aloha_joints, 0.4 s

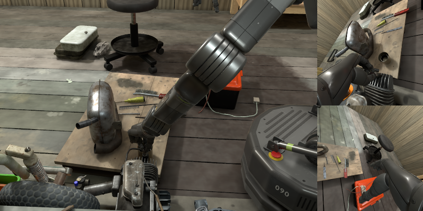R joints 115 19 -94 105 -132 85 -90, 604 5 602, 0 0 -100, 100 0 0, 96, tips 15 -12 123, 21 106 124, 4 106 125, -13 107 122, -28 104 102. L joints 19 65 -42 75 15 2 51, 408 496 245, 0 1 -100, -99 12 0, 2, tips 16 -37 124, 23 -53 125, 6 -54 124, -10 -41 57, -22 -41 51. Torso joints 18. Camera -200 960 965, 62 -53 -58, -65 -76 0
[0.324, 1.130, -0.729, 1.305, 0.253, 0.035, 0.894, 0.02, 0.016, -0.037, 0.124, 0.023, -0.053, 0.125, 0.006, -0.054, 0.124, -0.010, -0.041, 0.057, -0.022, -0.041, 0.051, 2.016, 0.329, -1.647, 1.840, -2.298, 1.477, -1.569, 1.00, 0.015, -0.012, 0.123, 0.021, 0.106, 0.124, 0.004, 0.106, 0.125, -0.013, 0.107, 0.122, -0.028, 0.104, 0.102, 0.018]

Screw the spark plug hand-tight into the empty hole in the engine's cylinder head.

[0.796, 1.099, -1.213, 0.910, -0.366, 0.730, 0.971, 0.00, 0.015, -0.048, 0.120, 0.022, -0.050, 0.123, 0.006, -0.051, 0.124, -0.010, -0.042, 0.056, -0.022, -0.042, 0.050, 2.014, 0.328, -1.648, 1.839, -2.298, 1.477, -1.568, 1.00, 0.015, -0.012, 0.123, 0.021, 0.106, 0.124, 0.004, 0.106, 0.125, -0.013, 0.107, 0.122, -0.028, 0.104, 0.102, 0.018]
